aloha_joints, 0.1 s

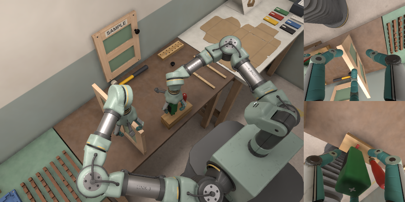R joints 102 17 -110 101 -106 86 -37, 468 -36 164, -1 0 -100, 5 -100 0, 76, tips 0 -46 147, 40 23 147, -39 23 147. L joints 114 51 -91 109 -115 127 117, 436 259 350, 0 0 -100, -20 98 0, 65, tips 0 41 146, 35 -20 146, -35 -21 147. Torso joints 396. Base. Camera 20 433 1233, 43 -32 -84, -63 -78 -3
[1.989, 0.883, -1.583, 1.909, -2.001, 2.213, 2.050, 0.46, 0.000, 0.041, 0.146, 0.035, -0.020, 0.146, -0.035, -0.021, 0.147, 1.776, 0.295, -1.913, 1.761, -1.853, 1.495, -0.644, 0.53, 0.000, -0.046, 0.147, 0.040, 0.023, 0.147, -0.039, 0.023, 0.147, 0.396, 0.000, 0.000, 0.000]

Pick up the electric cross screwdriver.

[1.989, 0.883, -1.583, 1.909, -2.001, 2.213, 2.050, 0.46, 0.000, 0.041, 0.146, 0.035, -0.020, 0.147, -0.035, -0.021, 0.147, 1.732, 0.292, -1.932, 1.758, -1.889, 1.460, -0.618, 0.53, 0.000, -0.046, 0.147, 0.040, 0.023, 0.147, -0.039, 0.023, 0.147, 0.396, 0.000, 0.000, 0.000]
